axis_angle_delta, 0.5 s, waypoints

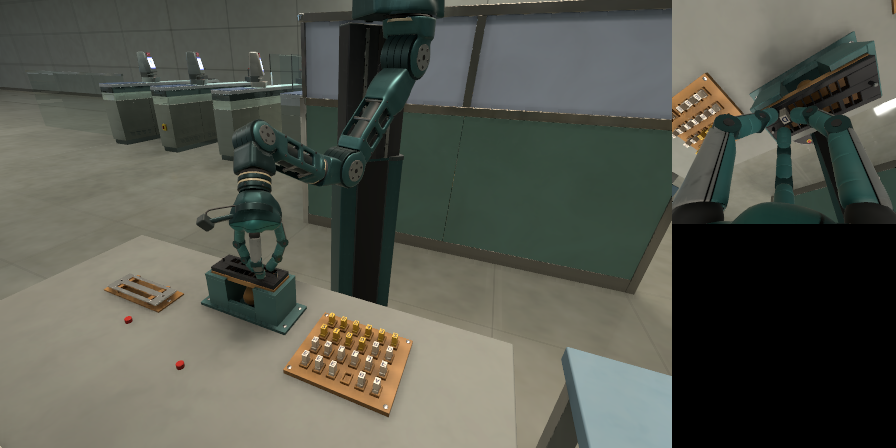R 370 -445 125, 0 0 -100, -97 24 0, 19, tips 0 -17 153, 15 9 153, -16 9 153. Base. Camera 938 -493 486, -85 30 -43, 33 94 2

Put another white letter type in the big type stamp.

position: 0.0 0.1 1.4; gripper: 1.9; thumb: 0.0 0.0 0.0; index: 0.0 0.0 0.0; middle: 0.0 0.0 0.0
base: 0.0 0.0 0.0
